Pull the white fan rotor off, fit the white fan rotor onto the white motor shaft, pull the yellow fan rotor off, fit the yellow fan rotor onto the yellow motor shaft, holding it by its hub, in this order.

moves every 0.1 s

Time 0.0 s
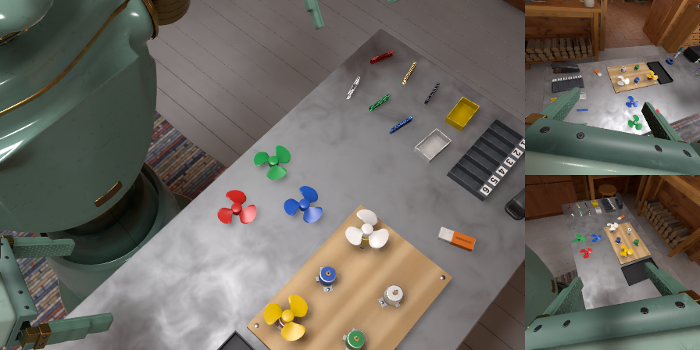C563 R443657297570567527553477419110e367675249 L530656398532560426407505464110e459634487

R500501500 L500501500500500500486
L502502492500502500500
L505504480500506500481
L509508468500511500500
L513514460500516501486
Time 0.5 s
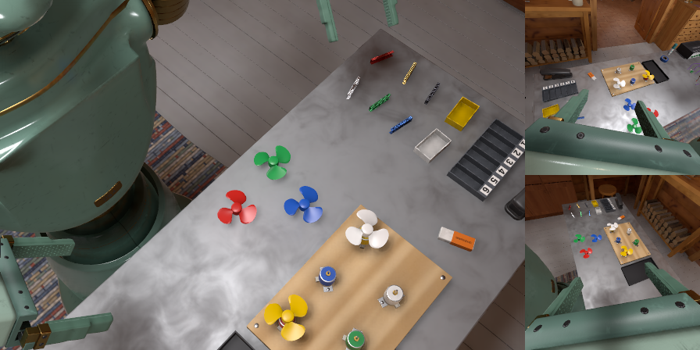C563 R443657297570567527553477419110e368674249 L532657390525560424404505472083e469633486

L514518459500518501500
L513521462500519501486
L511523467500519500500
L511524470500519500486
L510525472500518500500
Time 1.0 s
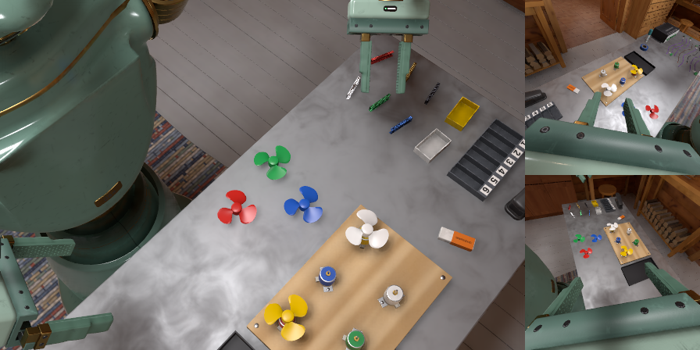C563 R443657297570567527553477419110e368674249 L539669369494560421401503510041e499641475

L509526473500518501486
L508527474500518501500
L508528475500519501500
L507530475500519500500
L506532475500518500500
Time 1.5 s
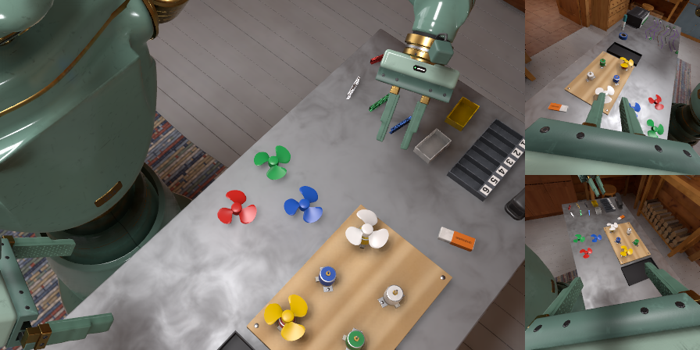C563 R443657297570567527553477419110e368674249 L543684356466560427410501543027e518656457

L504535475500518501500
L502539474500518501500
L499539476500516500500
L497536480500513500500
L495529485500508500500e506508476
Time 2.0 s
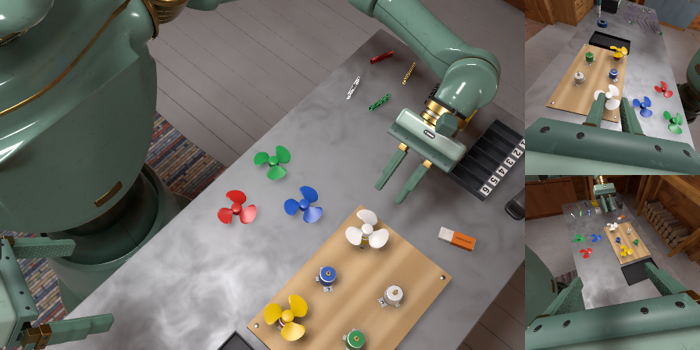C563 R443657296570567527553477419110e368674249 L543704344446559440426500567027e527669435

R499501501 L495522489
L496514494
L498507498500500499500
hold
L500500501
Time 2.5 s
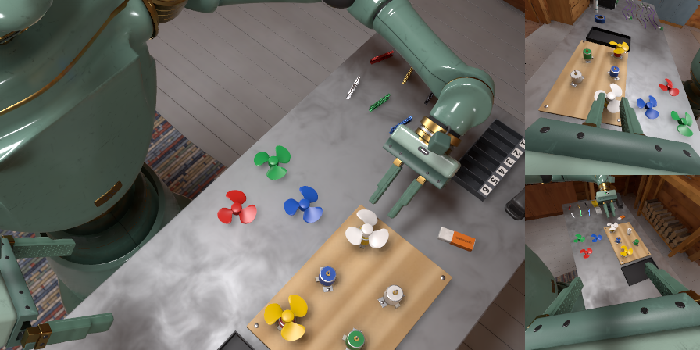C563 R443657297570567527553477419110e367674249 L542708341445559441427500568027e528671431

hold
hold
L496505496
L492509492
L490512489500499500500
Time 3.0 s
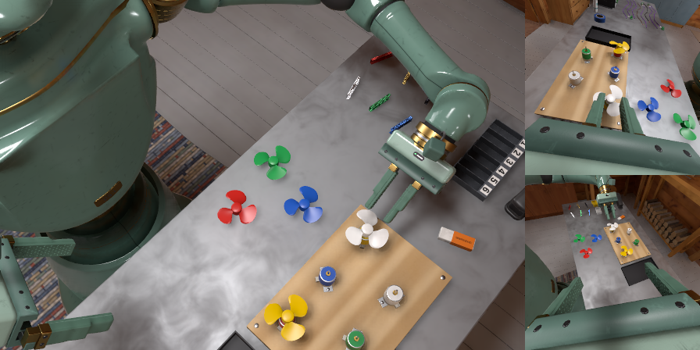C563 R443657297570567527553477419110e367674249 L540710340445559441426500568027e527672431

L490512489
L490511490
L493510493
L496509496
L498507499
